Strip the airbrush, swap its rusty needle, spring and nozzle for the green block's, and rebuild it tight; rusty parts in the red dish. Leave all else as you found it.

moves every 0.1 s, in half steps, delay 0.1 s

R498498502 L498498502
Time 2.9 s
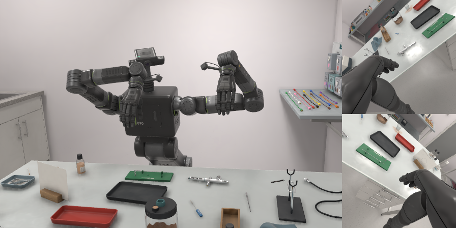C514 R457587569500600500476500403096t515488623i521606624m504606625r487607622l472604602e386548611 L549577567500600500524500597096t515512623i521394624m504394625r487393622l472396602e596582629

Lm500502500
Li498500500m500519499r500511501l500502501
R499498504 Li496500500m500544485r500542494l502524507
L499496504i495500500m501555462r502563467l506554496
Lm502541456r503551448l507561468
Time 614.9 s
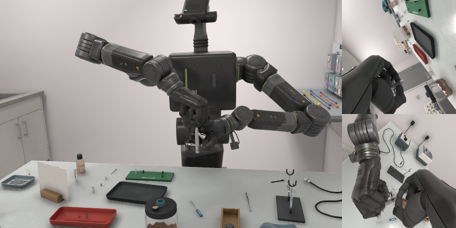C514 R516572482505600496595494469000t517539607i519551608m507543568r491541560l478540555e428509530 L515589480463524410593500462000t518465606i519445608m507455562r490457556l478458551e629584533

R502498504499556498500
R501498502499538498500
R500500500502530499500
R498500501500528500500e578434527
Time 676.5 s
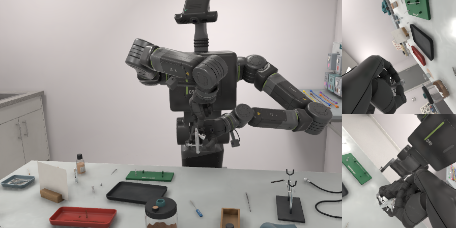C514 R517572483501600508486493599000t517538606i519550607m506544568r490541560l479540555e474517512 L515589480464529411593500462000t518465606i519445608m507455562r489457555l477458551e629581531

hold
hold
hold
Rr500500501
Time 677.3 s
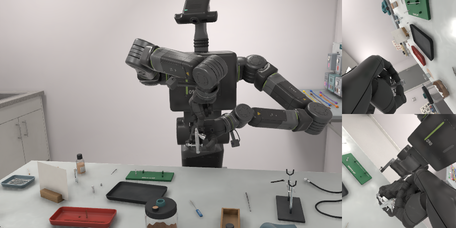C514 R517572483501600508486493599000t517538606i519550607m506544568r490541561l479540555e474517512 L515589480464529411593500462000t518465606i519445608m507455562r489457555l477458551e629581531

hold
hold
R499492503m500500501
R496484502500502500500t500499500i499503500m500500502r500500501l500500501
R482476495500514500500t500494501i499510500m500501504r500499503l500499504
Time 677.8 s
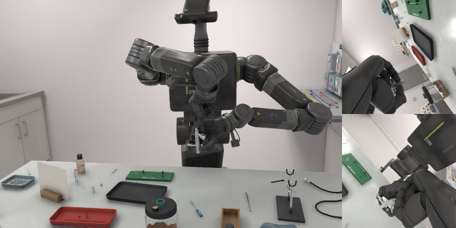C514 R517571483501600508486493599000t517538606i519550607m506543568r490541561l479540555e474516512 L515589480464529411593500462000t518465606i519445608m507455562r489457555l477458551e629581531

R466474487500530500500t500491501i498513500m500501504r500499505
R438482473498554501500t500492502m500501503l501499503
R412492460498576501500t500496500m500500502
R396502452500592500500i500502500l500500501
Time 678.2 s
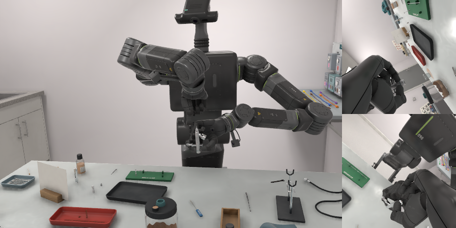C514 R508567479502600506515493599009t517530607i518563607m506544572r490540565l479539559e467515512 L515589480464529411593500462000t518465606i519445608m507455562r489457555l477458551e629581531

R390508450500598500500m500499501l500500501e383530522
R390512450500600500500m500499501e381542529
R392516449500600500500e388544539
R391524448500602500500m500500501e394546547
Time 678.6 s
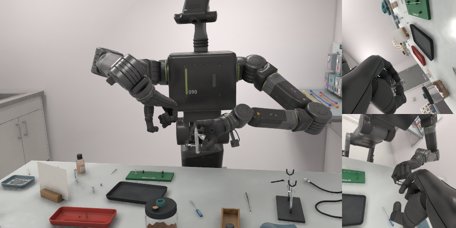C514 R486570468506600504575493566009t517529607i518564607m506543574r490540566l479539560e444521517 L515590480464529411593500462000t518465606i519445608m507455562r489457555l477458551e629581531

R392528449498602501500
R392532449499600503500
R394536449501602502500
R397542450500600500500e441512550
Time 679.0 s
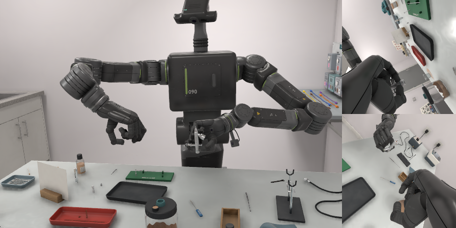C514 R463576456506600500600494498010t517529607i518564608m506544574r490540566l479539560e423528527 L515589481464529411593499462000t518465606i519445608m507455562r489457555l477458551e629581531

R396548448498600501500e450510546
R396554448498600501500e462506539
R398556447498600501500
R404560451499594503500
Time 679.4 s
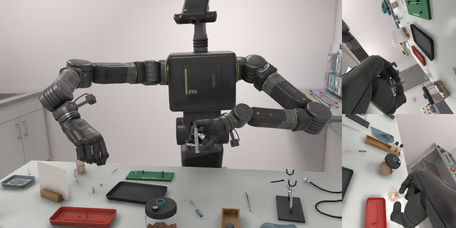C514 R440587445505600496573493432010t517529607i518564608m506544574r490540566l479539560e413531537 L515589481464529411593499462000t518465606i519445608m507455562r489457555l477458551e629581531

R414556455499586503500
R437544467498564501500
R462528478498542501500e513492485
R484512489499520503500
